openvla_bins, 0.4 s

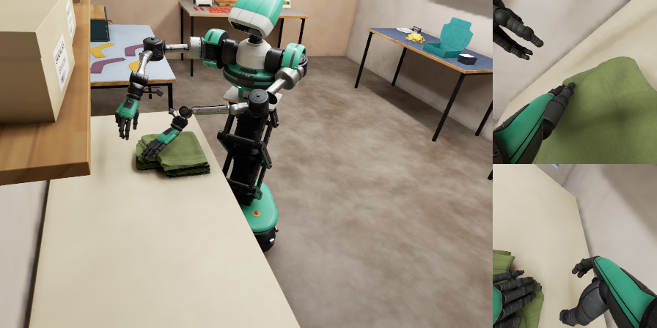R -489 -136 1492, -19 80 56, -20 53 -82, 72, tips 15 3 124, 24 90 126, 6 90 126, -10 40 66, -21 39 60. L -378 -42 1630, -8 88 46, 78 -24 59, 30, tips 56 -104 74, 27 -144 97, 4 -153 102, -18 -144 97, -40 -123 85. Base. Camera 1748, 9 -82 -56

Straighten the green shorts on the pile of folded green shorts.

128 128 128 128 128 128 192 128 128 128 128 128 128 128 128 128 128 128 128 128 128 128 123 130 125 128 128 128 78 128 128 128 128 128 128 128 128 128 128 128 128 128 128 128 128 128 128
